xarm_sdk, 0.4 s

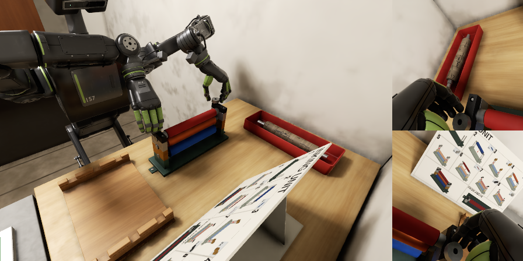R 429 36 984, 0 0 -100, 99 -14 0, 33, tips 15 22 124, 21 71 125, 4 70 125, -13 71 121, -28 73 109. L 433 306 987, -1 0 -100, -73 -69 1, 33, tips 16 -23 124, 21 -71 126, 4 -71 125, -12 -72 122, -27 -73 110. Base. Camera 867 -193 1321, -59 55 -60, 67 75 3
right.set_servo_cartesian([429.0, 36.3, 983.7, -180.0, 0.1, 81.8])
right.set_gripper_position(294)
right.move_thumb(14.7, 22.4, 124.5)
right.move_index(21.0, 71.1, 125.0)
right.move_middle(3.7, 70.2, 124.7)
right.move_ring(-12.6, 71.2, 121.2)
right.move_little(-27.6, 73.4, 109.3)
left.set_servo_cartesian([433.2, 306.0, 987.5, 179.6, 0.3, -46.6])
left.set_gripper_position(289)
left.move_thumb(15.8, -23.3, 123.9)
left.move_index(21.4, -70.9, 125.5)
left.move_middle(3.9, -71.0, 125.4)
left.move_ring(-12.4, -71.6, 121.8)
left.move_little(-27.5, -73.3, 109.6)
base.move(0.0, 0.0, 0.0)

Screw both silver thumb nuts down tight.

right.set_servo_cartesian([428.8, 34.6, 983.9, -180.0, -0.2, 131.5])
right.set_gripper_position(292)
right.move_thumb(14.5, 22.1, 123.9)
right.move_index(21.0, 71.0, 125.0)
right.move_middle(3.7, 71.2, 125.7)
right.move_ring(-12.5, 70.5, 121.2)
right.move_little(-27.7, 73.6, 109.3)
left.set_servo_cartesian([435.4, 305.1, 986.7, 180.3, 0.7, 3.9])
left.set_gripper_position(291)
left.move_thumb(15.6, -23.1, 123.9)
left.move_index(20.6, -71.1, 125.5)
left.move_middle(3.9, -70.9, 125.4)
left.move_ring(-12.4, -71.8, 121.7)
left.move_little(-27.6, -72.7, 109.6)
